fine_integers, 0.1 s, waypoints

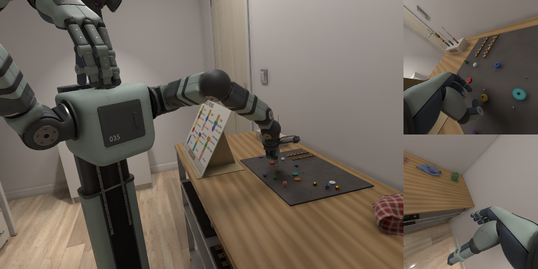R 517 -222 467, 0 0 -100, 100 0 0, 81, tips 13 -10 103, 18 89 104, 3 90 105, -11 90 102. L 364 501 41, 8 6 -99, 63 -77 0, 11, tips 15 -23 91, 15 -56 92, 5 -37 62, -8 -34 55. Base. Camera 886 -377 482, -70 65 -28, 70 71 -9
51684,-22160,46653,-22211,-22196,21,8060,1252,-1034,10329,1775,8898,10428,330,8962,10528,-1055,8989,10218,36412,50082,4075,-29247,-10478,-1534,1114,1461,-2252,9068,1465,-5599,9183,539,-3651,6220,-833,-3372,5528,0,0,0

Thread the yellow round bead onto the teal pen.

51650,-22158,46667,-22217,-22202,9,8060,1251,-1032,10330,1776,8897,10428,329,8961,10529,-1056,8988,10219,36393,50157,3960,-29263,-10460,-1562,1100,1467,-2276,9152,1472,-5559,9177,538,-3656,6251,-835,-3371,5538,1,-4,-4
